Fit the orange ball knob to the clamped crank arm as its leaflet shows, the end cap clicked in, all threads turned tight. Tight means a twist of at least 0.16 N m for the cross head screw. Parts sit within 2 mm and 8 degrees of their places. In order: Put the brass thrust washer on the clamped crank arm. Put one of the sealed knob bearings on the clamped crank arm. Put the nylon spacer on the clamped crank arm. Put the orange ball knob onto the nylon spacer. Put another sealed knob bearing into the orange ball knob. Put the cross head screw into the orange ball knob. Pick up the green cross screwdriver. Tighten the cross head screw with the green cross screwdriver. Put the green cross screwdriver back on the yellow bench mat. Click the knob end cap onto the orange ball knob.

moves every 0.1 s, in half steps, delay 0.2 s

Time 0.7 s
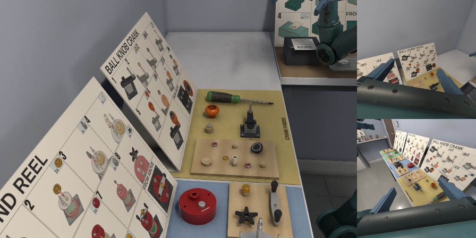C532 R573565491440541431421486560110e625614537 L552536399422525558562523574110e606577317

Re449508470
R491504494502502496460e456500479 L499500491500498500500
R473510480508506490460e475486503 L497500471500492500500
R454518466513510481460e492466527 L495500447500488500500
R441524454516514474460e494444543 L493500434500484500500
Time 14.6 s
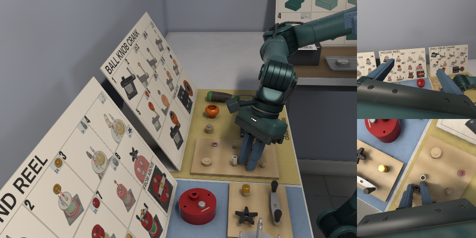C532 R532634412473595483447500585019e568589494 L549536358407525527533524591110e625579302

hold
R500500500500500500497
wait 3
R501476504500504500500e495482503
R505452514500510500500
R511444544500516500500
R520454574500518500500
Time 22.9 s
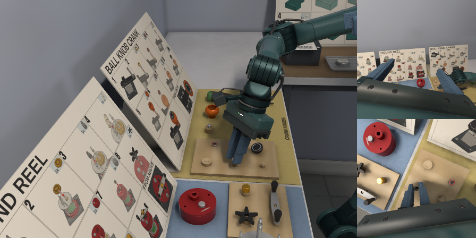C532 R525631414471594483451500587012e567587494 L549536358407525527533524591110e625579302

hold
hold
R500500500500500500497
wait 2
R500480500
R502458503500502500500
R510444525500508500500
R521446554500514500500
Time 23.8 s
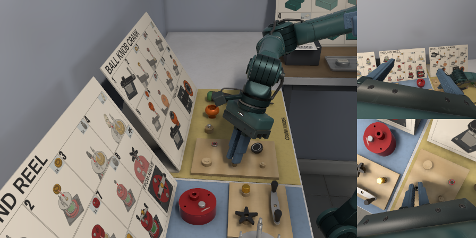C532 R525630414471594483451500587010e567587493 L548536358407525527533524591110e625579302

R532460580500518500500
R539474594500520500500
R542482602502520499500
R544484604502520499500
R544490604502520499500
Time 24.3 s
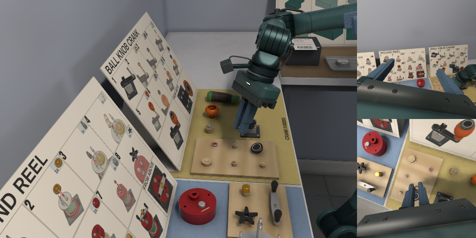C532 R531618429468594487462500593010e569582507 L548536358407525527533524591110e625579302

R542496602500520500500
R539504594500518497500
R535512581500514497500
R524514559502510499500
R518512539500508500500
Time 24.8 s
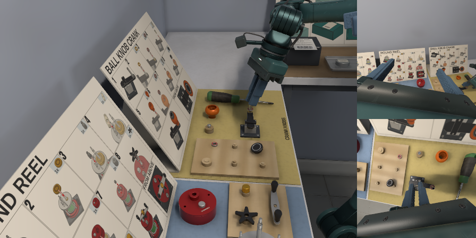C532 R541616455467594492479501598010e583580530 L549536358407525527533524591110e625579302

R511508522
R505504514502502499500
hold
hold
hold
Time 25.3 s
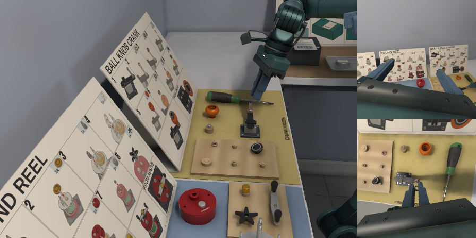C532 R546618465466594495485500599010e591578538 L549536358407525527533524591110e625579302

R490502497
R482502495
R480504497
R486504498e495498496
R492506499e498496501
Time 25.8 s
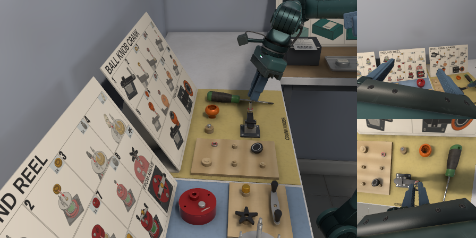C532 R543619465467594495485500599010e590579537 L548536358407525527533524591110e625579302

R497506500498500501500
R500508500
R500508500
hold
R500504500
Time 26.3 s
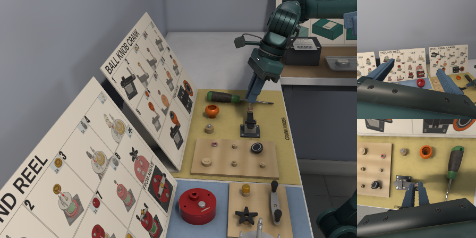C532 R542621464467594495485500599010e590578537 L549536358407525527533524591110e625579302

hold
hold
hold
R500512500
R500524500
R500522500
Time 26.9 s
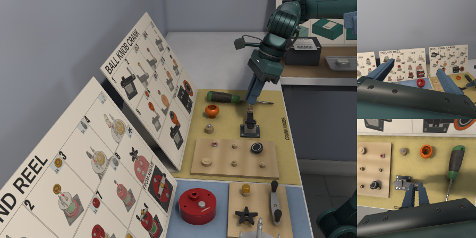C532 R542621464466594494485500599010e590579537 L549536358407525527533524591110e625579302

R500512500500500500508
R500506500
hold
hold
hold
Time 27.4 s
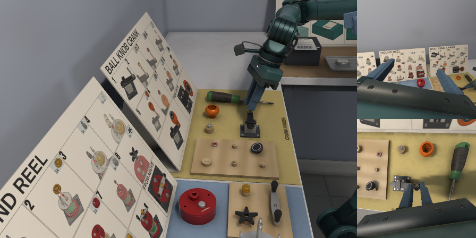C532 R542625464467594495485500599018e590580537 L549536358407525527533524591110e625579302

hold
R498472501500502500500
R491448504500506500539
R455454517500508500500
R421484531500508497500
R409508537500508497500
R420520532500508500500
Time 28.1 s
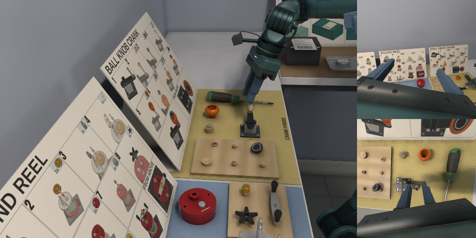C532 R538618466466594496488500599031e589578536 L549536358407525527533524591110e625579302

R442526521500506500500
R463528514500504500500
R482522505
R494514502501502502500
hold
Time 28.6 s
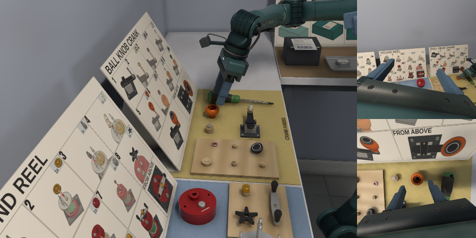C532 R520623473468595498494500600057e585580532 L548536358407525527533524591110e625579302

R499502498
hold
hold
R494514502
R488528501
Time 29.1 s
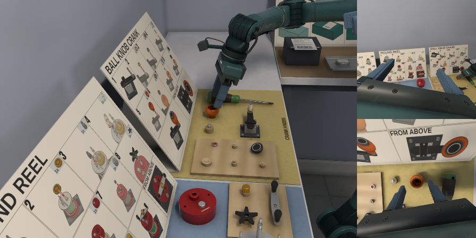C532 R519625473468595498495500600057e585581532 L549536358407525527533524591110e625579302

R486534500
R487532499
R493526500
R493518500
R496510501
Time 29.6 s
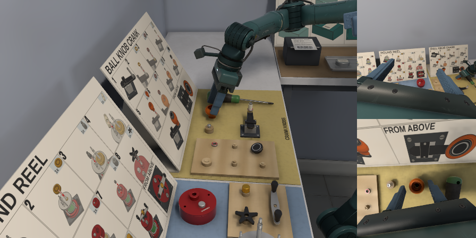C532 R517631473468595499495500600057e585583530 L548536358407525527533524591110e625579302

R497506500
R500504500
hold
hold
R500500500500500500495
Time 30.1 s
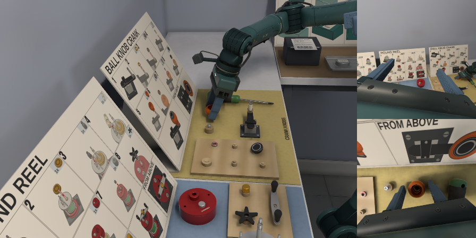C532 R516634473468595499495500600057e584584530 L549536358407525527533524591110e625579302

hold
R500500500500500500495
R500498500500500500495
hold
R500500500500500500495
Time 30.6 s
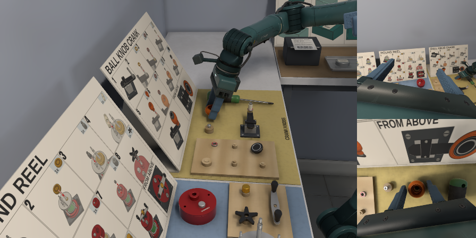C532 R516634473468595499495500600048e584584530 L549536358407525527533524591110e625579302

hold
R500500500500500500495
R500500500
hold
hold
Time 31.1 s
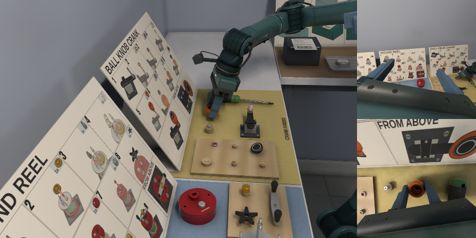C532 R516634473468595499495500600040e584584530 L549536358407525527533524591110e625579302

R500500500500500500495
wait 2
R500478500
R503454500500498500500
R517432496500496500500
R536424492500494500500e506468515
R561436486500494500500e513468522
R581454483499494498500e520478525
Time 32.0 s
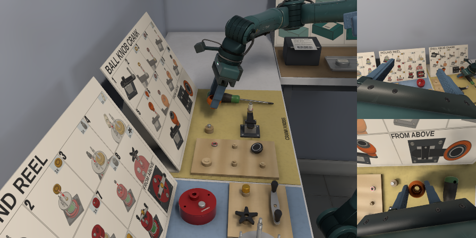C532 R518624472468595498493500600040e584581531 L548536358407525527533524591110e625579302

R591476480499494498500
R588488480499494498500
R579502481502494499500
R563510485502496499500
R546512489
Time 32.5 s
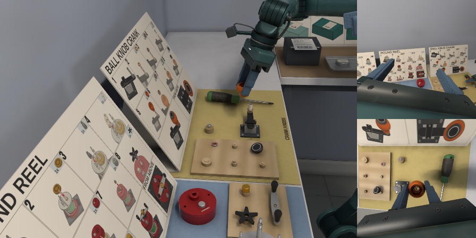C532 R539615468467594495488501599040e589576537 L549536358407525527533524591110e626579302

R531508493499498498500
R519506496
R510504498
hold
hold
